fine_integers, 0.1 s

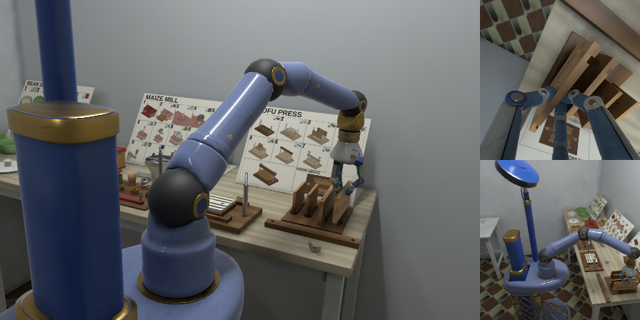R 631 -128 946, 0 0 -100, -14 99 0, 5, tips 0 -16 146, 2 6 145, -7 6 143. Base. Camera -472 -459 1363, 81 50 -29, 54 -84 4
63073,-12795,94606,-2218,31335,-4,491,0,-1567,14550,221,579,14459,-747,586,14276,0,0,0

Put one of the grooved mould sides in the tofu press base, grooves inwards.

62763,-12398,99078,-1945,31354,-5,3207,0,1464,12448,-2759,-1754,11162,2088,-1258,11520,-2,-6,0
